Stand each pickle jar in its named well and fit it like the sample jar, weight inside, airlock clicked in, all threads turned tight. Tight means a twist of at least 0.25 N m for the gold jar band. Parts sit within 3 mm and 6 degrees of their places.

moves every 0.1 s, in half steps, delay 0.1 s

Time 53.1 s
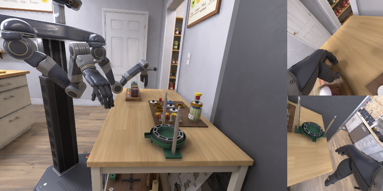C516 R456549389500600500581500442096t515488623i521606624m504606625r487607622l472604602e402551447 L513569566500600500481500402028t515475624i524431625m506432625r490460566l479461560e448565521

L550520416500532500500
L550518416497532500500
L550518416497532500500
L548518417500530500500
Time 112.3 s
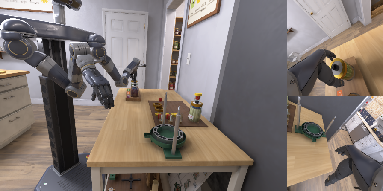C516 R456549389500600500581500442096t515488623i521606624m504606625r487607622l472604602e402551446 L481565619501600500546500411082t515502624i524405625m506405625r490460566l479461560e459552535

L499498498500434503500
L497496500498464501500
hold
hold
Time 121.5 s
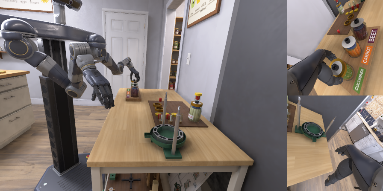C516 R456549389500600500581500442096t515488623i521606624m504606625r487607622l472604602e402551446 L481565619500600500416500555064t515493625i524414625m506414625r490460561l479461555e442532567

L499496498l500500498
Lt503459491i498524497r500499497l500500498
L497502500t502460492i498523497m500520496l500499498
L496504498t502462492i498522497m500519496
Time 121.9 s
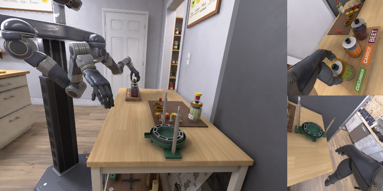C516 R456549389500600500581500442096t515488623i521606624m504606625r487607622l472604602e402551446 L482565619500600500416500555064t515493625i524414625m506414625r490459558l479460553e442532567

L496504498t502464493i498521497m500518496r499499499l500499499
L497500500t502465494i498520498m500517497l500499499
L496500498r500499499
Lt502464494r500499499l500499499
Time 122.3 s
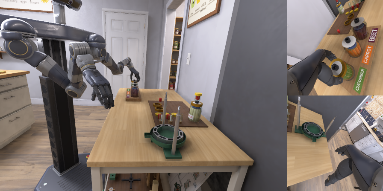C516 R456549389500600500581500442096t515488623i521606624m504606625r487607622l472604602e402551446 L482566619500600500416500555064t515493625i524414625m506414625r490458557l478459551e442533567

Lt503463493i499521498m500518497
R493500498 L497502500t502471496i499516499m500514498
R480500490500502500500 L496500498t501490500i500505500m500505500
R460498480500504500500 L496496498t500501500i500499500m500499500l500501500
R440498470500506500500 L497494500t500502500i500498500m500498500
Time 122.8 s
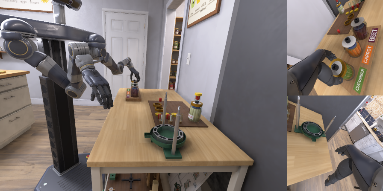C516 R453549387500600500581500441096t515488623i521606624m504606625r487607622l472604602e402552445 L482566619500600500416500555066t515494624i524414625m505413626r490458556l478458551e442533567

R426500460500508500500 L497490500t500503500i500497500m500497500
R421500457500508500500 L496486498t500503500i500496500m500496500
R420500455500508500500e505504479 L496484498t500511500i500489500m500489500r500501504l501500501
R420500455500508500500e509502478 L497476500500498500500t500509500l501501505
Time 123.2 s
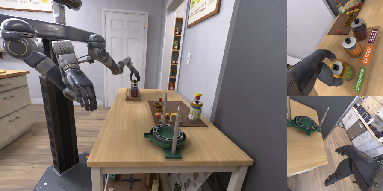C516 R438549379500600500577500436096t515488623i521606624m504606625r487607622l472604602e401554441 L481564619500600500416500555074t515498624i524409625m506409626r490458556l478459551e443532567

R419500458500510500500 L499470498500490500500i500495500m501494500r500501507l501501504
R419500458500510500500 L501468494500468500500t501500500r500501505
R420500455501508502500e535476474 L503472488500444500500r500501505l501502503
R420500455501508502500e559450482 L511474474500432500500r500500502
